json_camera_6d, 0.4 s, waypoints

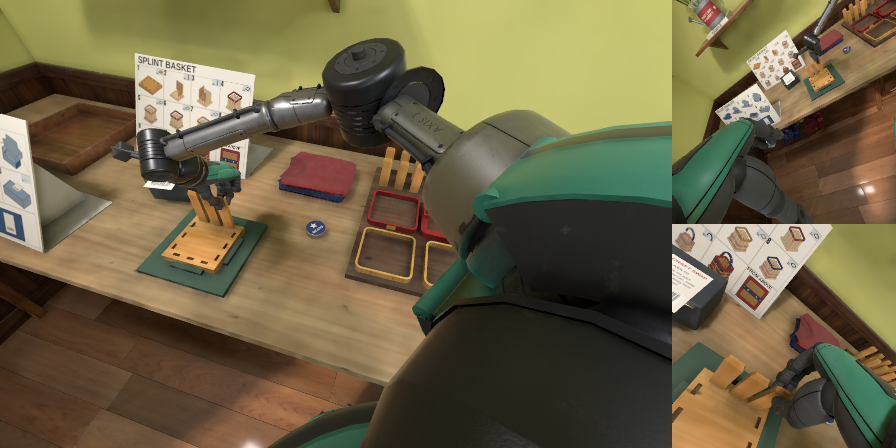R -262 -51 643, -3 67 74, 29 -71 65, 3, tips 15 36 124, 23 54 125, 6 54 125, -10 43 56, -22 42 51. L -564 152 -65, -5 69 73, -9 72 -69, 96, tips 15 12 123, 21 -106 124, 4 -106 125, -13 -107 122, -28 -104 102. Base. Head -44 45. Camera 567, 4 -68 -73
{"right": {"position": [-0.262, -0.051, 0.643], "rotation": [-0.957, -0.232, 0.171, 0.287, -0.707, 0.646], "gripper": 0.003, "thumb": [0.015, 0.036, 0.124], "index": [0.023, 0.054, 0.125], "middle": [0.006, 0.054, 0.125], "ring": [-0.010, 0.043, 0.056], "little": [-0.022, 0.042, 0.051]}, "left": {"position": [-0.564, 0.152, -0.065], "rotation": [0.995, 0.098, -0.025, -0.088, 0.721, -0.688], "gripper": 0.096, "thumb": [0.015, 0.012, 0.123], "index": [0.021, -0.106, 0.124], "middle": [0.004, -0.106, 0.125], "ring": [-0.013, -0.107, 0.122], "little": [-0.028, -0.104, 0.102]}, "base": [0.000, 0.000, 0.000], "head": [-0.765, 0.778]}

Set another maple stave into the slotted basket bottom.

{"right": {"position": [-0.263, -0.048, 0.647], "rotation": [-0.957, -0.233, 0.171, 0.287, -0.708, 0.645], "gripper": 0.005, "thumb": [0.015, 0.035, 0.124], "index": [0.023, 0.055, 0.125], "middle": [0.006, 0.056, 0.125], "ring": [-0.011, 0.042, 0.056], "little": [-0.021, 0.041, 0.051]}, "left": {"position": [-0.564, 0.152, -0.065], "rotation": [0.995, 0.093, -0.022, -0.083, 0.723, -0.686], "gripper": 0.096, "thumb": [0.015, 0.012, 0.123], "index": [0.021, -0.106, 0.124], "middle": [0.004, -0.106, 0.125], "ring": [-0.013, -0.107, 0.122], "little": [-0.028, -0.104, 0.102]}, "base": [0.000, 0.000, 0.001], "head": [-0.765, 0.778]}
